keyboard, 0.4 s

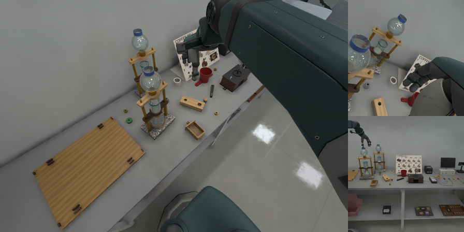R 54 314 397, 0 100 1, -25 -1 97, 73, tips 15 3 124, 21 91 126, 4 91 125. Base. Head 50 57. Camera 788, 0 84 54, 100 0 0

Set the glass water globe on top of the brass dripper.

> d41 r3 s13 e4
